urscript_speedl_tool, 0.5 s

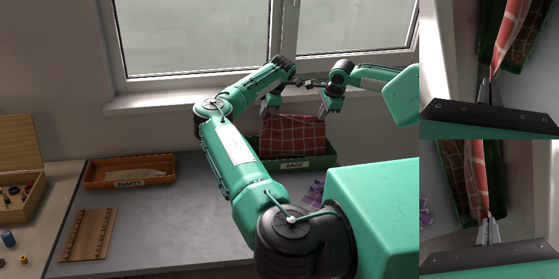R 392 629 1162, -12 94 33, -8 -34 94, 2. L 170 599 1149, -22 92 32, 6 34 -94, 2. Base. Camera 829, -2 52 85, 100 4 0

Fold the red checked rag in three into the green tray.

speedl(in_tool([0.008, 0.075, -0.073, -0.07, 0.01, 0.00]), a=5) # right
rq_move(245) # right
speedl(in_tool([-0.015, -0.085, -0.068, 0.08, -0.01, 0.00]), a=5) # left
rq_move(250) # left
set_base([0.000, 0.000, 0.000])
